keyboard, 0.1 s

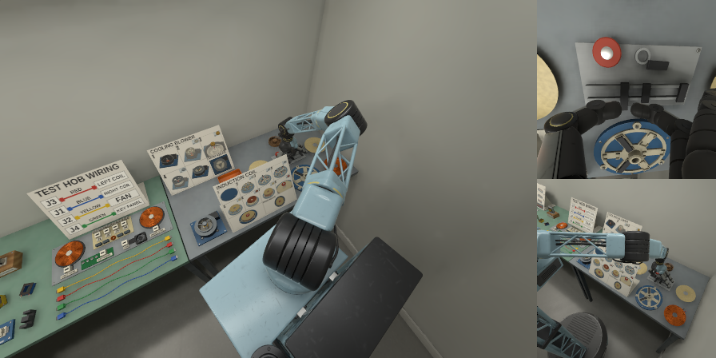R 130 1084 935, 8 100 4, 88 -9 47, 12, tips 0 -19 158, 30 122 159, 0 16 160, -30 121 160. Base. Camera 1132, 0 82 57, 100 0 0

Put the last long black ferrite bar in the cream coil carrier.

> f6
